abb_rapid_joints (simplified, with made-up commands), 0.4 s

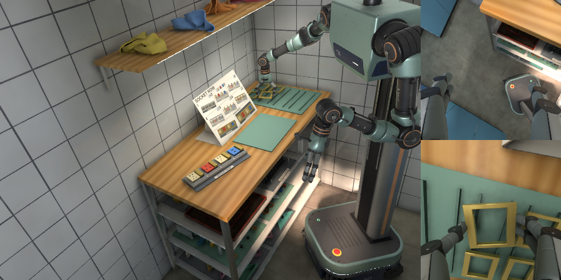R joints -12 59 53 72 -61 -5, 272 -698 52, 0 0 -100, 86 -51 0, 80, tips 0 -49 146, 12 48 147, -12 48 147. L joints -12 5 135 5 -105 73, 385 247 217, 29 0 -96, -35 -93 -11, 126, tips 0 75 145, 12 -74 147, -12 -74 147. Torso joints 885. Base. Camera 760 1119 1011, -3 -83 -56, -98 14 -15
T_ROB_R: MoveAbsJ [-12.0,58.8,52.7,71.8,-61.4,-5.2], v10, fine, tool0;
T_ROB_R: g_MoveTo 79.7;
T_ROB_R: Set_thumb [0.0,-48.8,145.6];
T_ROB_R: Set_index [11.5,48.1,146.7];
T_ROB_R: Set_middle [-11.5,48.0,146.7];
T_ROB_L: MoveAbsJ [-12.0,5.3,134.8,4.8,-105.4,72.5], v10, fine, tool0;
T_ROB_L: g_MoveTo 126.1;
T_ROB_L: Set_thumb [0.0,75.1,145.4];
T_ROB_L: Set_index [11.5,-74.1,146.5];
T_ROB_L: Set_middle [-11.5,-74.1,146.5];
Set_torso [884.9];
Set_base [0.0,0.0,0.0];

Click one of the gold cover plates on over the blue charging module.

T_ROB_R: MoveAbsJ [-29.2,69.0,78.1,75.9,-57.0,36.0], v300, fine, tool0;
T_ROB_R: g_MoveTo 65.2;
T_ROB_R: Set_thumb [0.0,-19.4,140.9];
T_ROB_R: Set_index [11.5,25.1,144.7];
T_ROB_R: Set_middle [-11.5,23.2,143.8];
T_ROB_L: MoveAbsJ [-11.9,5.3,134.7,4.8,-105.5,72.5], v10, fine, tool0;
Set_base [0.0,0.1,0.0];
